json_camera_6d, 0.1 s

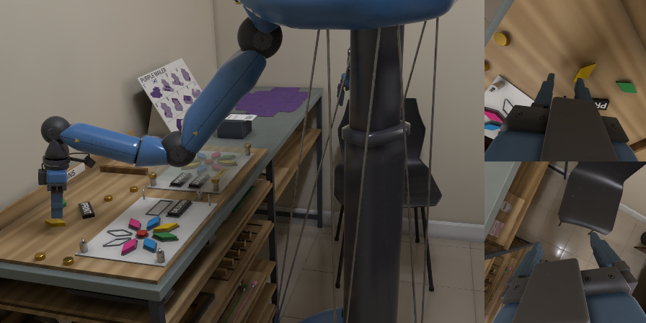R 425 -246 2201, 5 64 77, 93 -30 19, 94. L -503 131 1548, -9 95 30, -31 -32 90, 42. Base. Camera 1533, -5 -94 -35
{"right": {"position": [0.425, -0.246, 2.201], "rotation": [-0.357, -0.708, 0.609, 0.933, -0.304, 0.194], "gripper": 0.094}, "left": {"position": [-0.503, 0.131, 1.548], "rotation": [-0.947, 0.013, -0.321, -0.309, -0.316, 0.897], "gripper": 0.042}, "base": [0.000, 0.000, 0.000]}

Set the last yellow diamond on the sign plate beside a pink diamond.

{"right": {"position": [0.425, -0.246, 2.201], "rotation": [-0.357, -0.708, 0.609, 0.933, -0.304, 0.194], "gripper": 0.094}, "left": {"position": [-0.525, 0.129, 1.581], "rotation": [-0.989, -0.076, -0.129, -0.096, -0.343, 0.934], "gripper": 0.042}, "base": [0.000, 0.000, 0.000]}
